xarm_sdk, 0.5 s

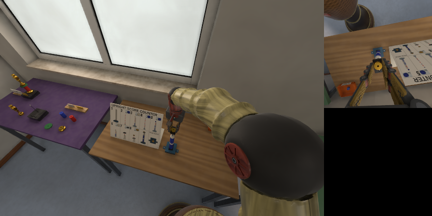R 437 371 313, 0 -1 -100, -10 99 -1, 26. Camera 44 235 995, 56 31 -76, 48 -88 0
arm.set_servo_cartesian([437.4, 370.7, 312.5, -179.7, 0.1, -174.3])
arm.set_gripper_position(166)

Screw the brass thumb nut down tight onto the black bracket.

arm.set_servo_cartesian([437.2, 370.1, 312.7, -180.3, 0.2, -238.0])
arm.set_gripper_position(109)
